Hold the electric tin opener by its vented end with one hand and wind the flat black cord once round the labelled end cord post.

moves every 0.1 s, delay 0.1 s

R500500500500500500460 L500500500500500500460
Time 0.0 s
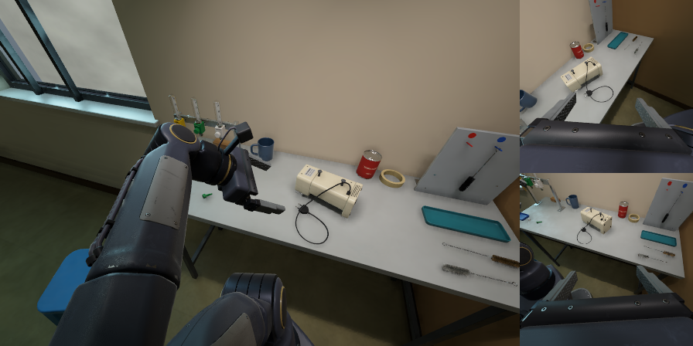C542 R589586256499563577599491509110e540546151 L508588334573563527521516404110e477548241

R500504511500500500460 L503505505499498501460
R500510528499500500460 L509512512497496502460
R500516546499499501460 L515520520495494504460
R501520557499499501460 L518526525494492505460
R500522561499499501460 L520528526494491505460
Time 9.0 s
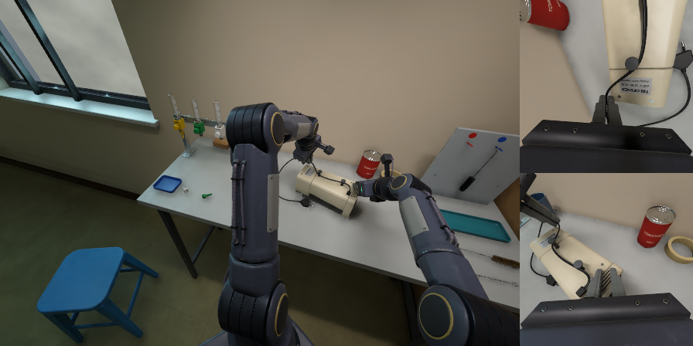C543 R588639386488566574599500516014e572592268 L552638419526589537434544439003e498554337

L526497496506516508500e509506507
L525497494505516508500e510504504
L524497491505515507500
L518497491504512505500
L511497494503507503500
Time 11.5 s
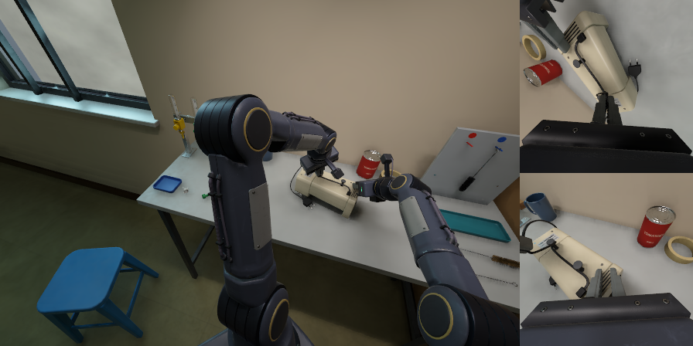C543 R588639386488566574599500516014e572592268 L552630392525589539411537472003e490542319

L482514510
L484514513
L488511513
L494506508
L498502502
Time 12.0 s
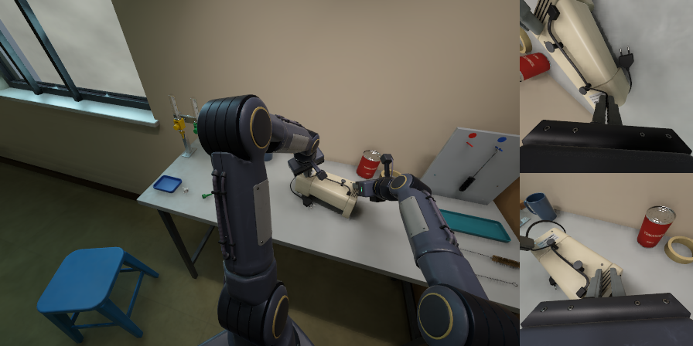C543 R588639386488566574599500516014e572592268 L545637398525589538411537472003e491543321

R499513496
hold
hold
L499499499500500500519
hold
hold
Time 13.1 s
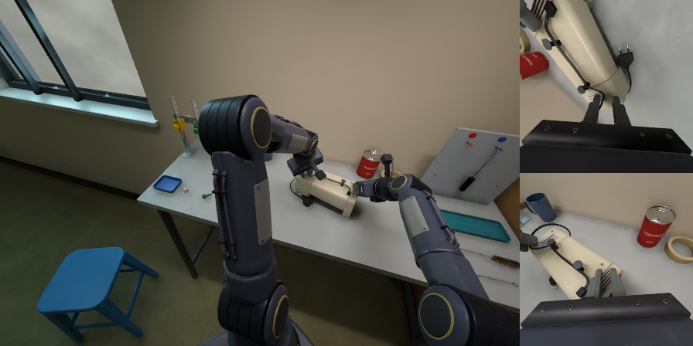C543 R588639386488566574599500516014e572591268 L544637398525589538411537472022e491544322

L495480491
L493470487
R498512497 L492464486
R498503497 L490460487
R498493496 L492459489
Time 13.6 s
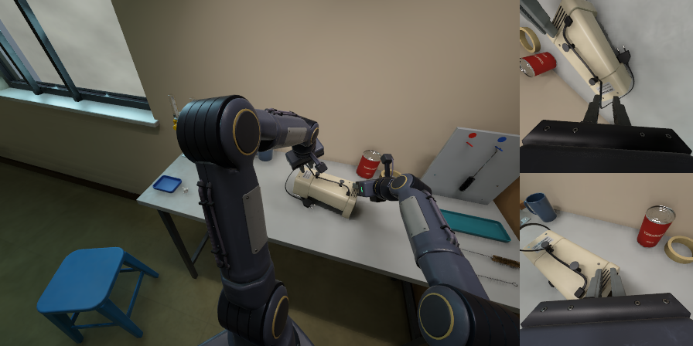C543 R588639386488566574599500516014e572591268 L542626394525589538411537472022e486540313

R497480491 L495464492
R496469483 L497469492
R493471473500500500500 L498481494
R492479467
R492485468
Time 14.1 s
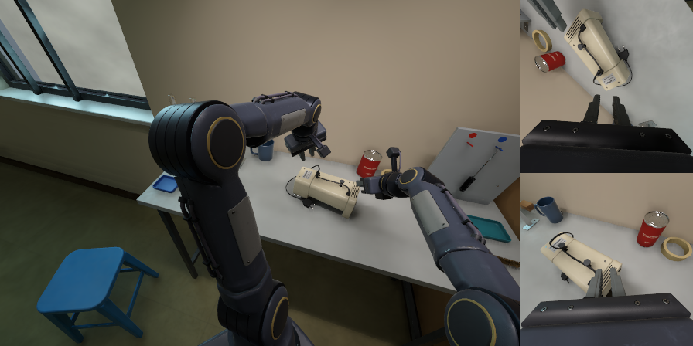C543 R586630379488568572599500516014e572579262 L539609390525589538411537472022e481538305

R493488473
R495492483
hold
hold
hold
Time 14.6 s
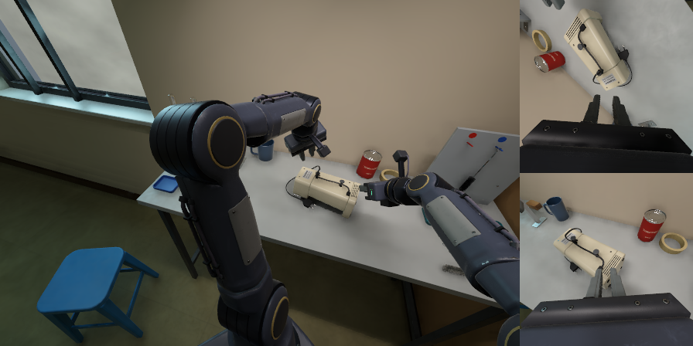C543 R583624368488568572599500516014e572565252 L539609390525589538411537472022e481538305

hold
hold
R501501503 L498504506496496498500
R502503509 L496508515493492495500
R503505512 L495512521491489493500
R502505512501500500500 L495513521490487493500
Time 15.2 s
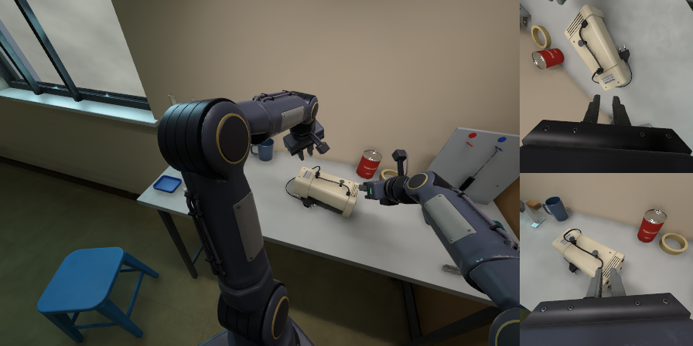C543 R584625370488568572599500517014e572568254 L539611392525590536413537467022e483539308

R502504511 L495513521490487493500
R502504512 L495512522490487493500
R502504512501500500500 L495513522490487493500
R502504511 L496513520490487493500
R503504511 L496514519490487492500
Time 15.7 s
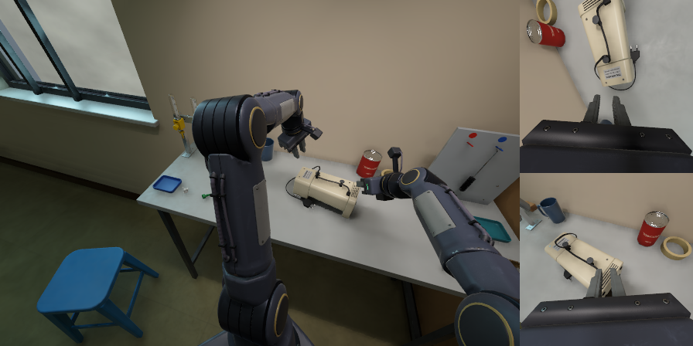C543 R585628377488568572599500517014e571576260 L536618404530592525429539442022e489543321

R503504511 L497514517490487492500e504516526
R502504510501500500500 L497516515490487493500
R501503507 L498517513490487493500
R501502506 L499520512489487494500
R500501505 L499523511488487495500
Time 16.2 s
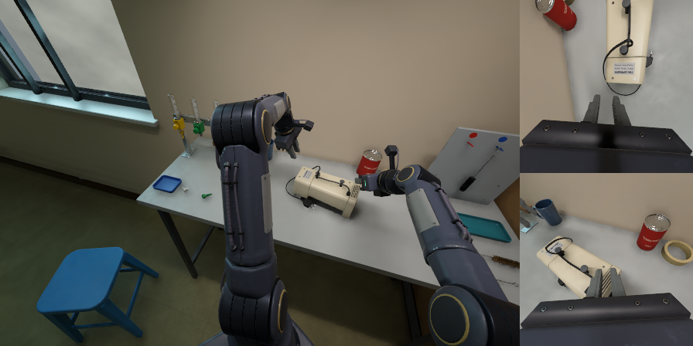C543 R587631383488567573599500517014e571585265 L535627415538591514453532418022e492551333

R500500502 L499525508488488496500
L500526504488488496500
L501527502488487496500
L502527501489488496500
L502524500490489496500
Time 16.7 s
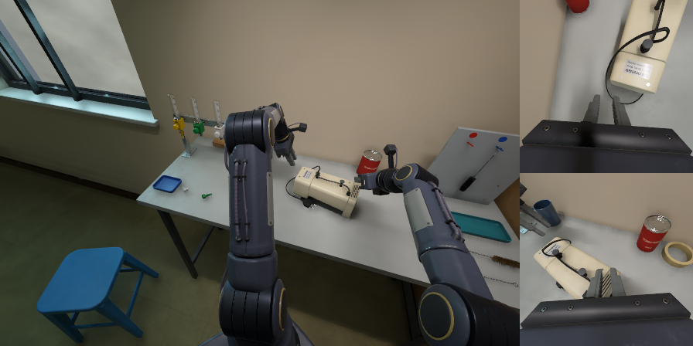C543 R587631385488567573599500517014e571589267 L535641419543590503476515404022e495561345

L501521500491490497500
R499499498 L500516500493492497500
L501512499495495498500
L500506498497497499500
hold
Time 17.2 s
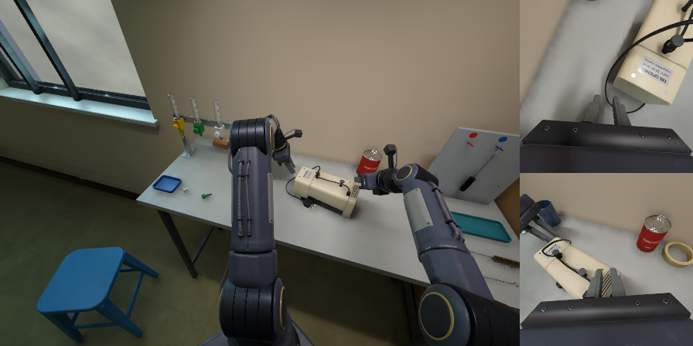C543 R587631385488567573599500517014e571589267 L536652420548588496492501400022e495568350

L499499499
hold
R499501498 L500500499
R499508499499499500500 L501505499501498500500
R499515499 L503512500501495500500
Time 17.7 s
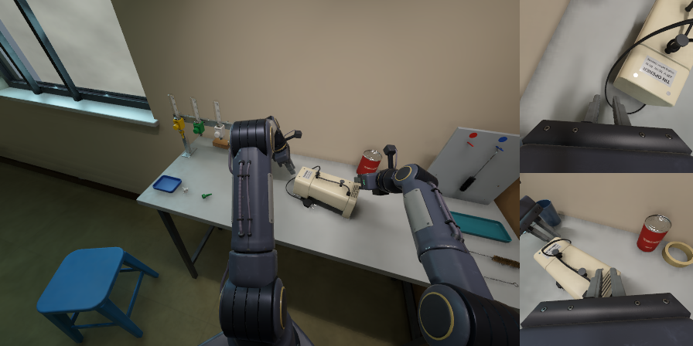C543 R587632385487567573599500517014e571589267 L536653420548588496493500400022e495569351

R500517498 L503515500500494500500
R500513498 L503515500500495500500
R499514498 L503514499501497500500
R499515498 L503513499
R499512497 L503510499
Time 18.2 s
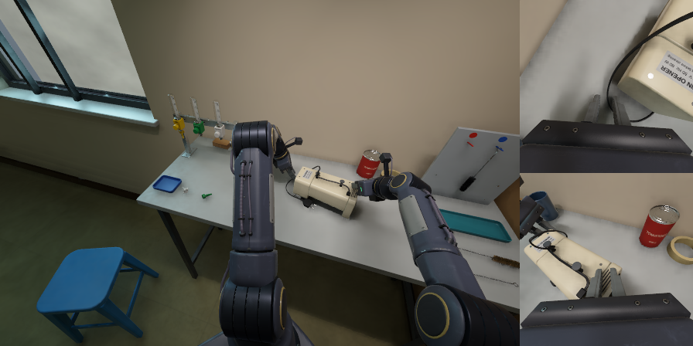C543 R587639385487567573598500518014e572592268 L538661420548588501501500400022e496570352

L502508499
L501504500
hold
L500499499
R499512497 L500499499500500500496
hold
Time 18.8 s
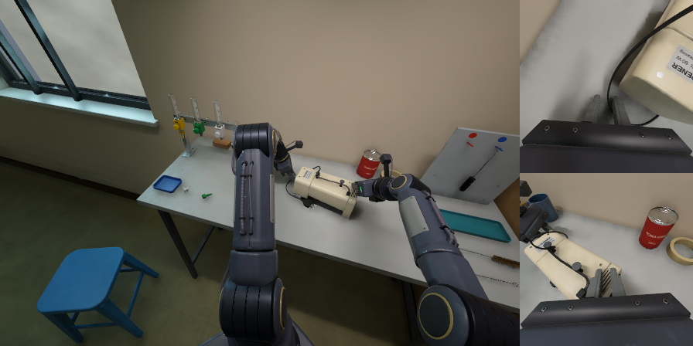C543 R587639386487566574598500517014e572592268 L539664421548588501501501400022e497572354

hold
hold
hold
L500498499500500500496
hold
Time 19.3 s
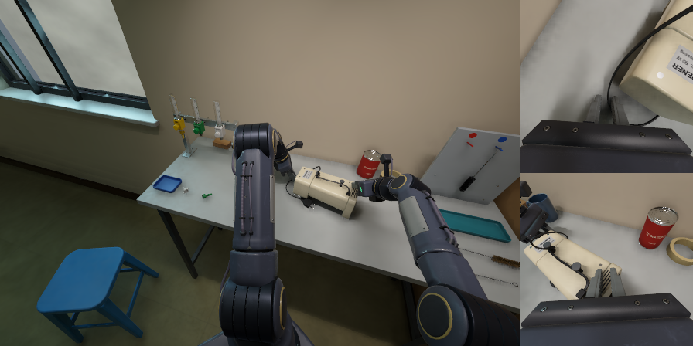C543 R587639386487566574598500517014e572592268 L539664421548588501501500400018e497573354

L500499499500500500496
hold
L499499499500500500497
hold
L500499499500500500497
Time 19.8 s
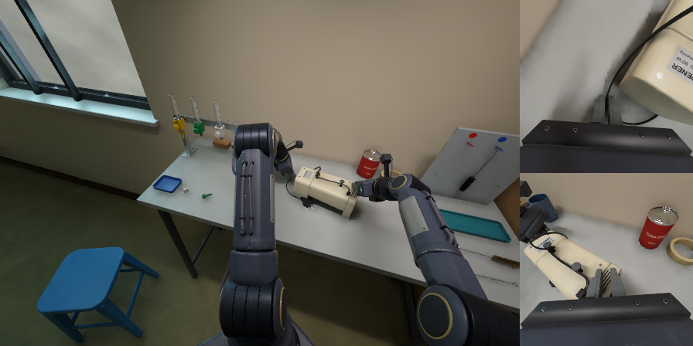C543 R587639386487566574598500517014e572592268 L539664421548588501501500400005e497573354

L500499499
hold
hold
hold
L489492501501500500505
L477485502502500501500
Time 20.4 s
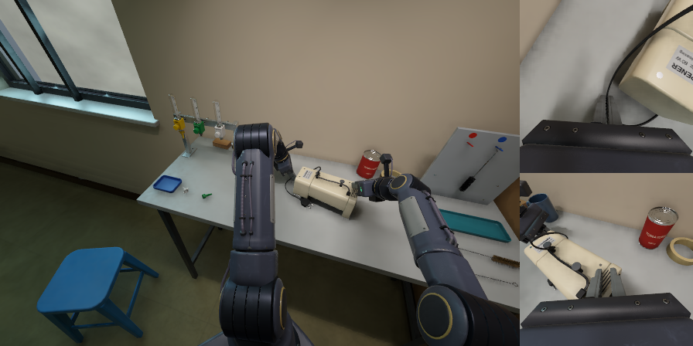C543 R587639386487566574598500517014e572592268 L538664421548588501501500400003e497573354

L466479501503501501500
L464479497503501501505
L463481492503500501500
L463483487503500502500
L464485481503500502500
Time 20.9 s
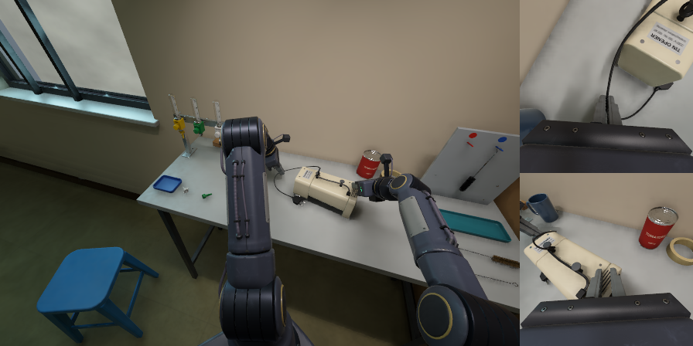C543 R587639386487566574598500517014e572592268 L522655420547588505500505400003e490565348

L466488476503499502500
L469492471502496502500
L473495466501493501500
L478498462500491501500
L483501461500490501500
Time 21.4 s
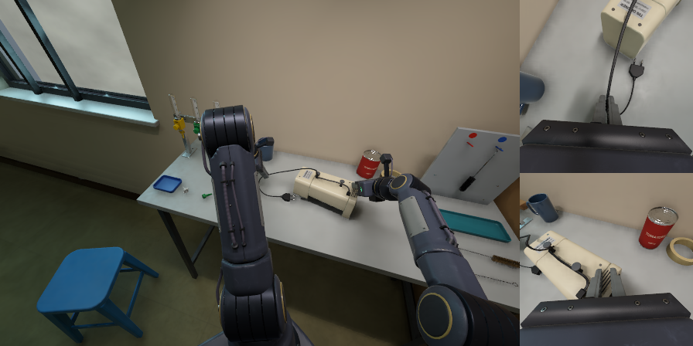C543 R587639386487566574598500517014e572592268 L507650409544589511504510401003e484553335

L489504459499489501500
L494507459498487501500
L500510458498486501500
L505511459498486501500
L510513461498486500500
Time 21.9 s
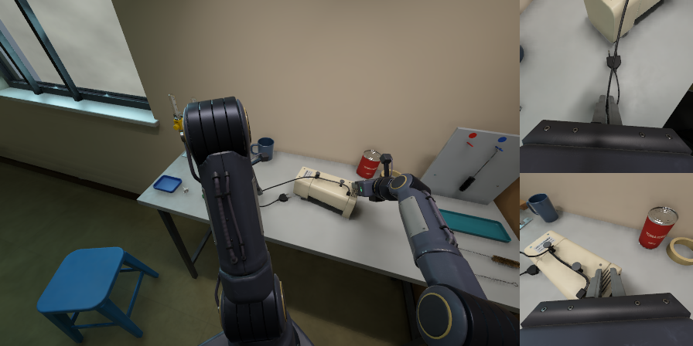C543 R587639386487566574598500517014e572592268 L500652389540590519525509404003e484544321

L513515464498485499500
L516517468498486499500
L517516473498488499500
L514513479498490499500
L511510484499492499500
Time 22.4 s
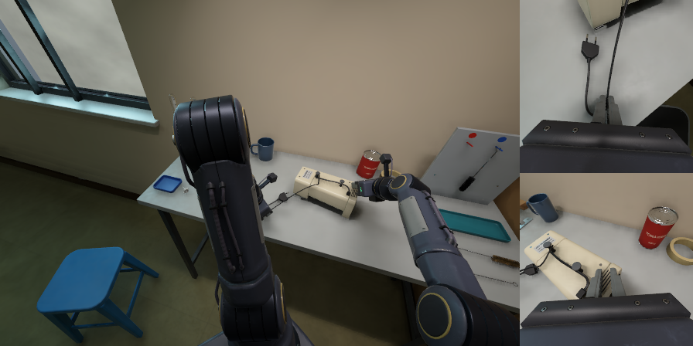C543 R587639386487566574598500517014e572592268 L508661369534590526551505414003e484541314

L506505491
hold
L500499499500500500500
hold
hold
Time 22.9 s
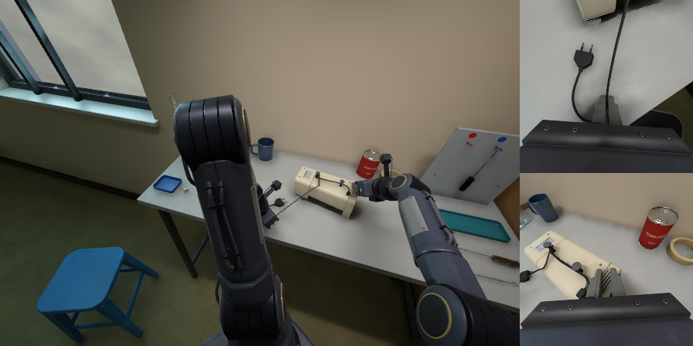C543 R587639386487566574598500517014e572592268 L511664365533590527557504418003e484541314

hold
hold
L500500500
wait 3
L500499499500500500523
hold
hold
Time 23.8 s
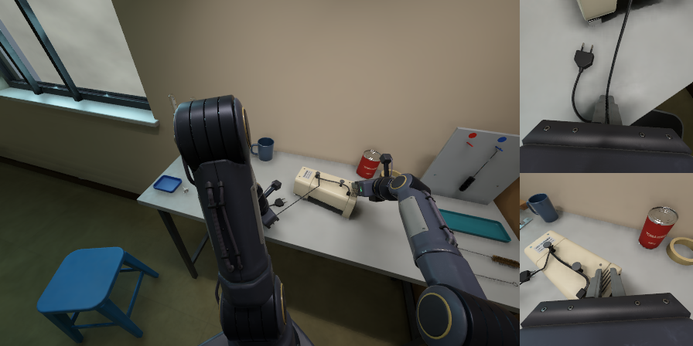C543 R587639386487566574598500517014e572592268 L511664365533590527557504418003e484541314

hold
hold
hold
hold
hold
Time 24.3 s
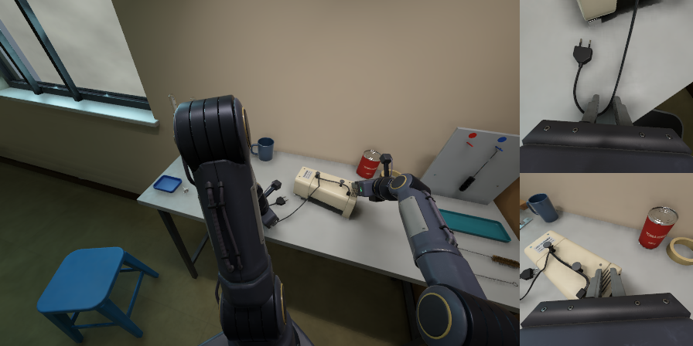C543 R587639386487566574598500517014e572592268 L511664365533590527557504418026e484541314

L499494499
L497485498
R499507497 L495473496
R499497497 L494463493
R498484496 L492456492e502488451
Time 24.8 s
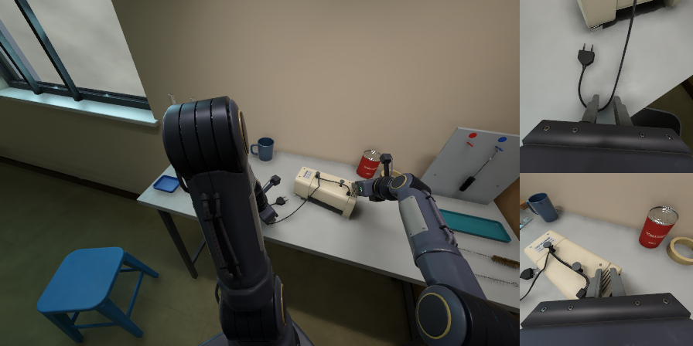C543 R587639386487566574598500517014e572592268 L509658364533590527557504418026e483539307

R497468493499500499500 L491454492e506491451
R496464485 L491457492
R493471474 L493462492
R492478469 L494473494
R493483470 L497488497
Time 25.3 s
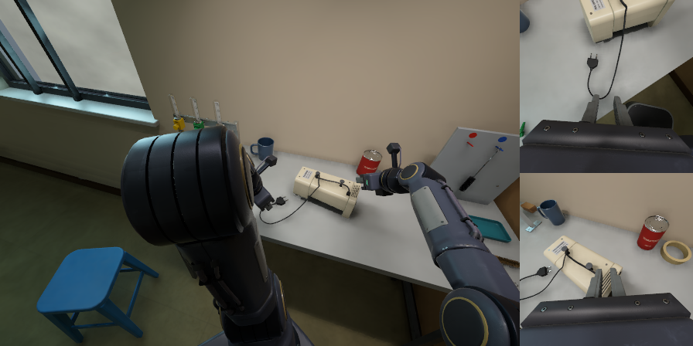C543 R586627380487568572598500517014e571579262 L505636360533590527557504418026e485535282

R495489479
R497494490
hold
hold
hold
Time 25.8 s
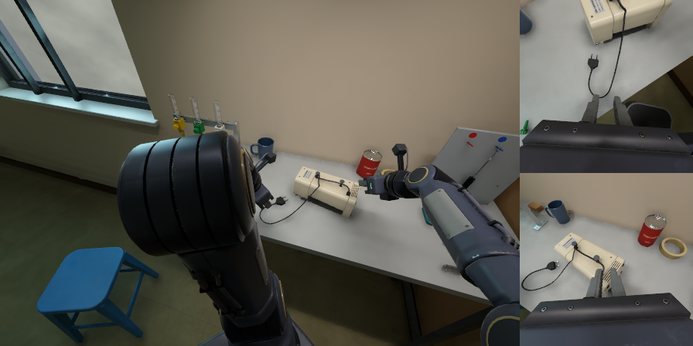C543 R583622372487568572598500518014e571568254 L505633360533591527557504418026e486535280

hold
hold
hold
hold
hold
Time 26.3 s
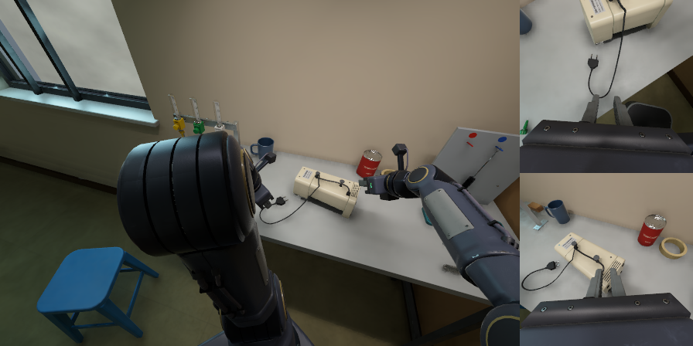C543 R583622372487568572598500518014e571568254 L505633360533591527557504418026e486535280

hold
hold
hold
hold
hold
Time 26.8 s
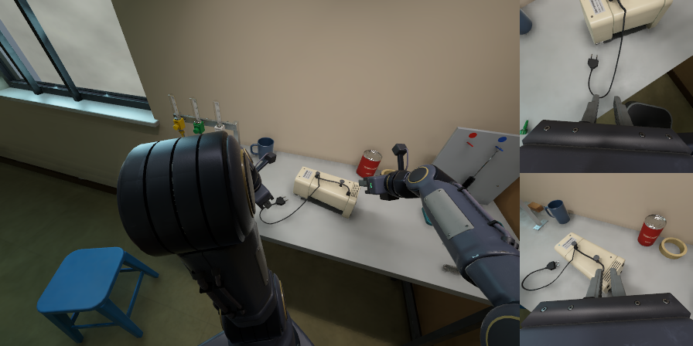C543 R583622372487568572598500518014e571568254 L505633360533591527557504418026e486535280

done
